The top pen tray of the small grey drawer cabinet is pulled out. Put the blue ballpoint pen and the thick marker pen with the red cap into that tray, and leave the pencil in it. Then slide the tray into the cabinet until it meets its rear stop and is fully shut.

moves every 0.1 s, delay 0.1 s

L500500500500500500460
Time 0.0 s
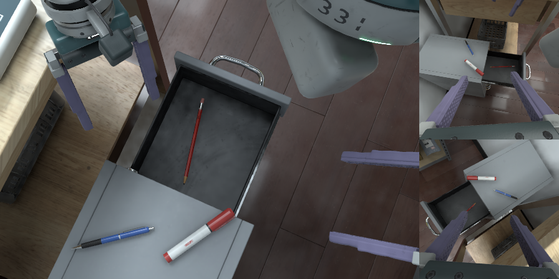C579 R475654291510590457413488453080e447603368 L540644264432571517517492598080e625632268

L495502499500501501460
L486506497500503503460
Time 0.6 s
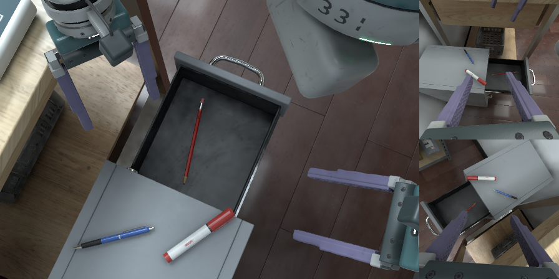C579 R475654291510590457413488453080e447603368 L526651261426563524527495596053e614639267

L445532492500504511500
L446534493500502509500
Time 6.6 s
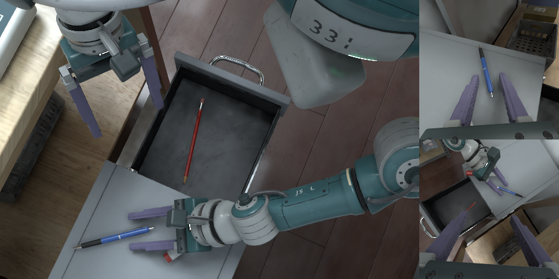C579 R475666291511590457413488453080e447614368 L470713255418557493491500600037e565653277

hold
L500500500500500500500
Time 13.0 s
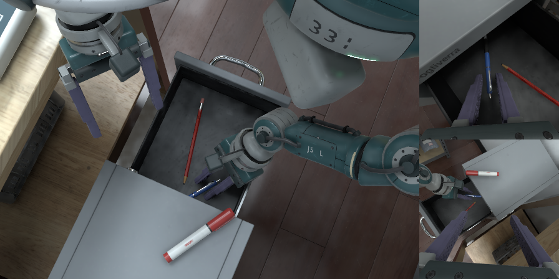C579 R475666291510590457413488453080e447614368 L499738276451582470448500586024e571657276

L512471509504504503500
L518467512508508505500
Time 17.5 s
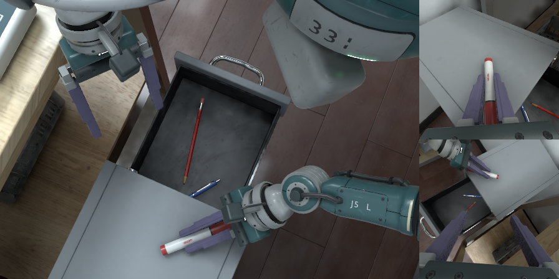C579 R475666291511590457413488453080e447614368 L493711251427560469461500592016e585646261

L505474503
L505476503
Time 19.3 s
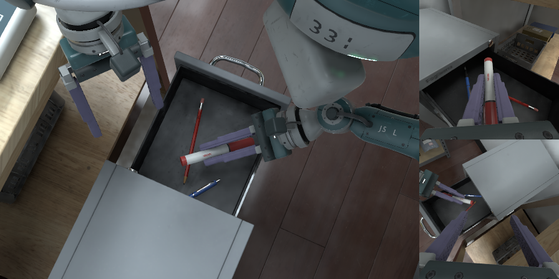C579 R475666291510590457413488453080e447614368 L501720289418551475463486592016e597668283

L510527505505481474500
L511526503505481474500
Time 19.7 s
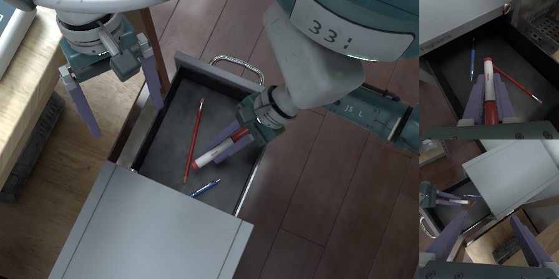C579 R475666291510590457413488453080e447614368 L505730291446576463440496580016e585670289

L505524500502492491500
L503519500
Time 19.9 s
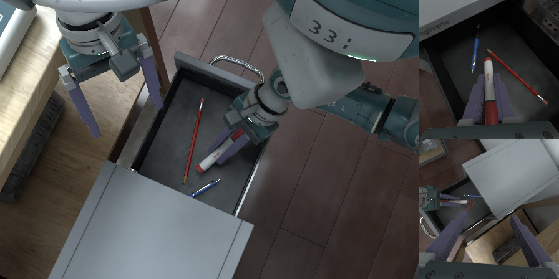C579 R475666291510590457413488453080e447614368 L506735291455580461434500576016e581670293

L501513500
L500510499500500499500
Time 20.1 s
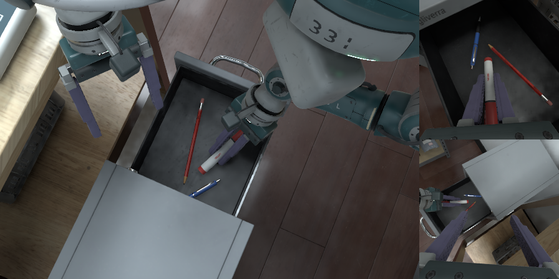C579 R475666291510590457413488453080e447614368 L506737291455580461434500575016e581670294

L499507498501500499516
L499504498
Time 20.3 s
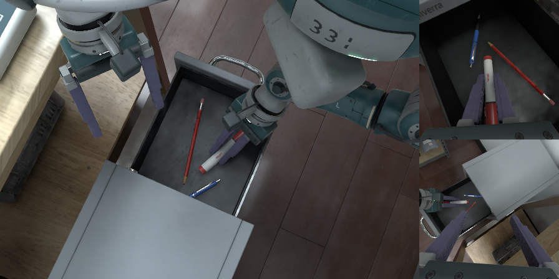C579 R475666291510590457413488453080e447614368 L506739291455580460434500575016e580670294

hold
hold
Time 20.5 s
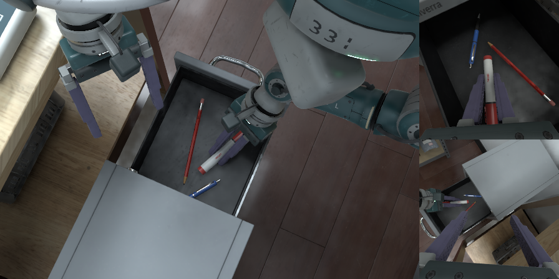C579 R475666291511590457413488453080e447614368 L506739291455580461434500575017e580670294

hold
hold
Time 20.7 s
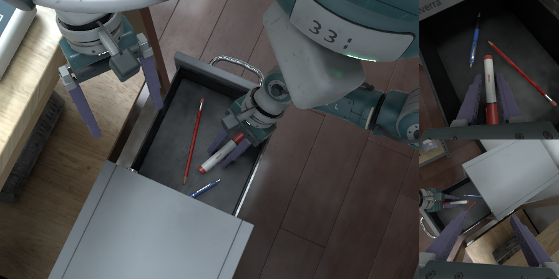C579 R475666291511590457413488453080e447615368 L506739291456581461434500575032e580670294

hold
hold
L500496500
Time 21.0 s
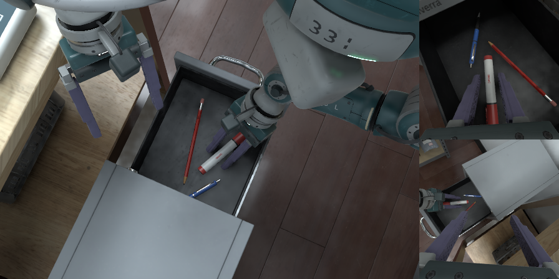C579 R475666291510590457413488453080e447614368 L506739291456581461434500575032e580670294

L501491500499501500500
L503482502498502502500
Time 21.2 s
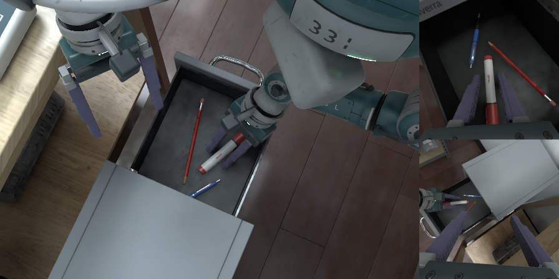C579 R475666291510590457413488453080e447614368 L506738291456581461434500575032e581670294

L506475504497504504500
L511472508495507509500
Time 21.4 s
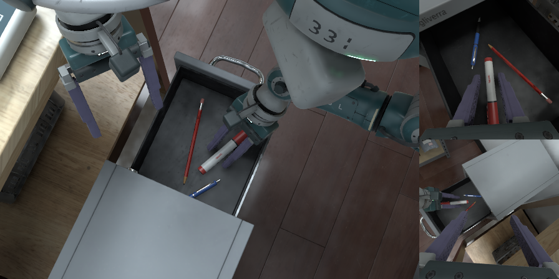C579 R475666291511590457413488453080e447614368 L507733291453579461436500577032e584670292

L515475511493510512500
L518478516492511514500
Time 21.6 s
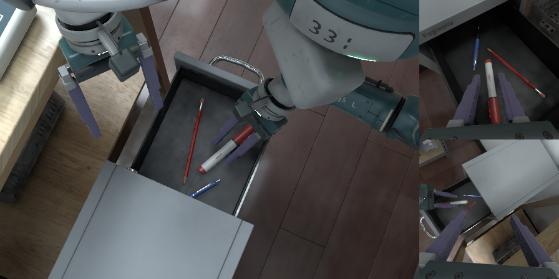C579 R475666291511590457413488453080e447615368 L509728293445574461441498580032e589670290

L518479519492512515468
L518479522492512515500
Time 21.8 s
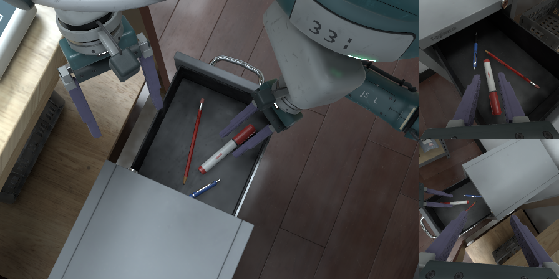C579 R475666291511590457413488453080e447615368 L513724297435566461447498585032e596670289

L519479526492511515500
L521479534492511515500
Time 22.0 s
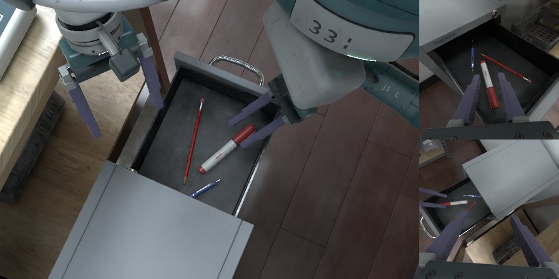C579 R475666291511590457413488453080e447615368 L516720301427557463454498589031e602670289

L524479542493509513500
L524484550495505508500
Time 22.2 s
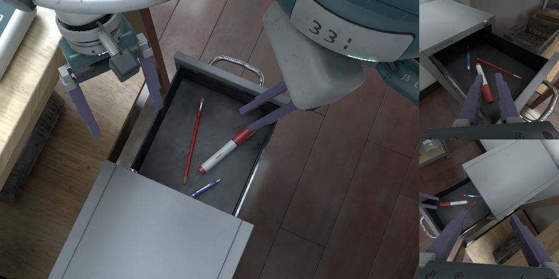C579 R475666291511590457413488453080e447614368 L521716308420548466460498592013e607670291

L521490553498499503500
L514499551502493496500
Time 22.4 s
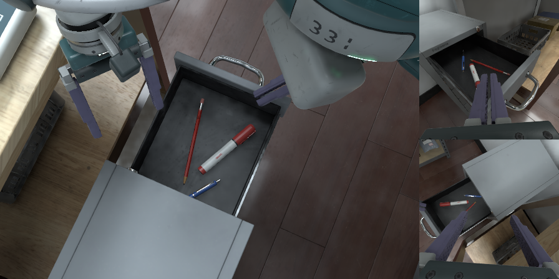C579 R475666291511590457413488453080e447614368 L525714318418546465460499592000e609672298

L508507544505488491500
L501516533506487488500
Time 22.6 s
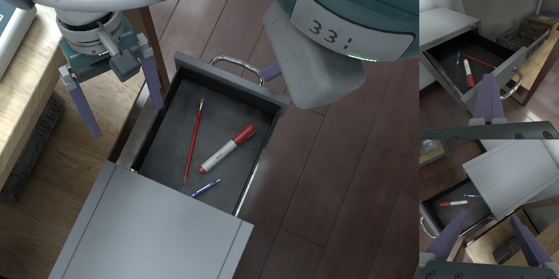C579 R475666291511590457413488453080e447614368 L527714327423551461454499589000e607674308

L497522523506487488500e477502539
L493526508505490490500
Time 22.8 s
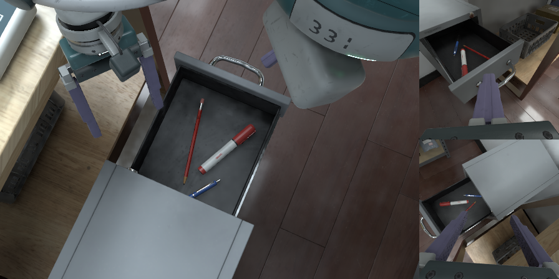C579 R475666291510590457413488453080e447614368 L526718332431558456446499584000e603674316

L491525497504493493500
L493518491502497496500
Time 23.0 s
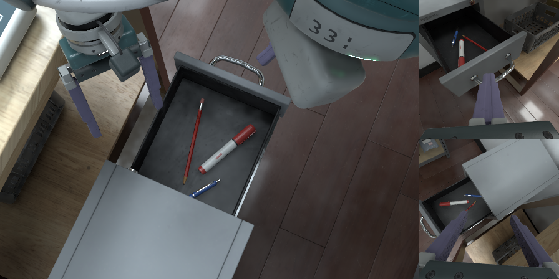C579 R475666291510590457413488453080e447614368 L525723332437563454441500581000e599674319

L496510493
hold
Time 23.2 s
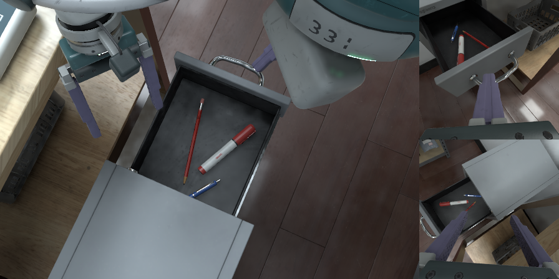C579 R475666291510590457413488453080e447614368 L524726330438564454441500580000e598674319

hold
hold
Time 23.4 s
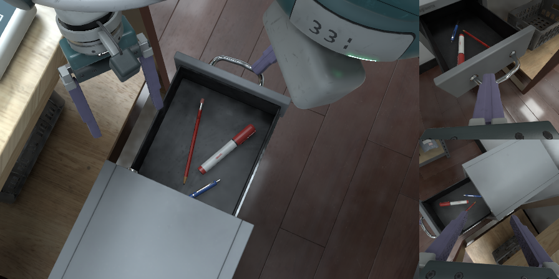C579 R475666291510590457413488453080e447614368 L524726330438564454441500581000e598674318

L499500498
L498501495
L494500488
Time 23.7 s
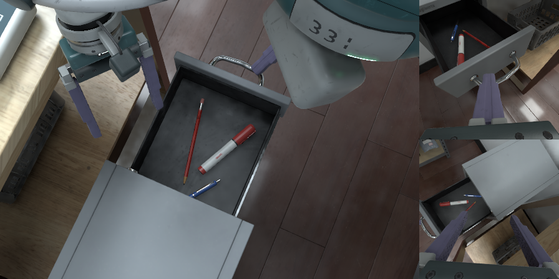C579 R475666291511590457413488453080e447614368 L523726330438564455441500581000e598674318

L491500480
L486500469
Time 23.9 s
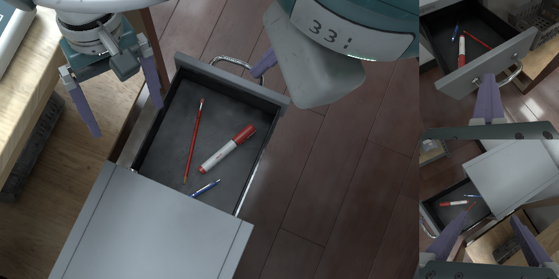C579 R475666291510590457413488453080e447614368 L522726326438564454441500581000e598675316

L483500461
L478500452
